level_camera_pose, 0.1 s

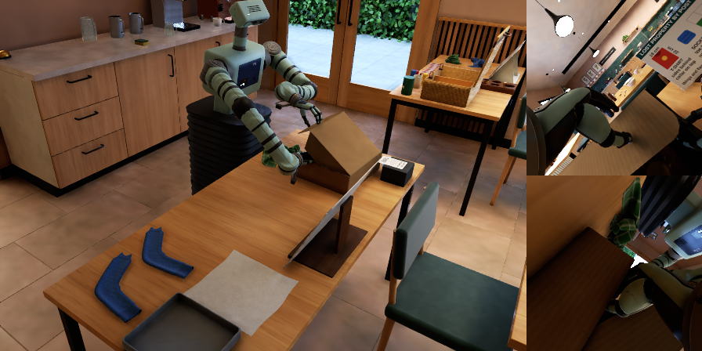R 238 871 1653, 90 25 36, -37 0 93, 11, tips 11 28 104, 17 52 105, 4 53 105. L 238 727 1726, 40 86 -32, -67 51 54, 40, tips 13 -13 105, 18 -66 106, 3 -66 105. Base. Camera 968, 1 50 87, 100 -2 0
R560718663590525536463500593011t500500500i500500500m500500500 L559682682540586468433551554040t500500500i500500500m500500500 B500500500

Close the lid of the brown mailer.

R560719663590524536463500593012t501499501i501500500 L560683681540586468433551554040
